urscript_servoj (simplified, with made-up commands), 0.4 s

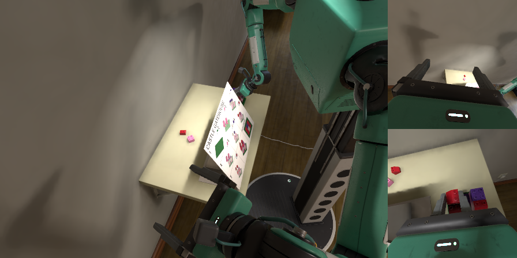R joints 35 68 -120 114 -30 -73 -39, 277 -437 97, 63 -30 -72, -43 -90 0, 31. L joints 20 42 29 114 -87 88 -7, 537 421 635, 65 -68 -34, -61 -73 30, 110. Torso joints 915. Base. Camera 491 637 1065, 1 -66 -75, -99 7 -8
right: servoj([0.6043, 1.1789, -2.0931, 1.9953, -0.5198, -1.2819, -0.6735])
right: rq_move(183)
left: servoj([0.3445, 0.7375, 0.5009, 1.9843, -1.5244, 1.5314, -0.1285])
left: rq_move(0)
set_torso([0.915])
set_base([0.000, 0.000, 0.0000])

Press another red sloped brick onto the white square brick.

right: servoj([0.6049, 1.1876, -2.0912, 2.0073, -0.5202, -1.2810, -0.6791])
right: rq_move(210)
left: servoj([0.3440, 0.7383, 0.5031, 1.9867, -1.5230, 1.5323, -0.1269])
set_base([0.000, 0.000, -0.0004])
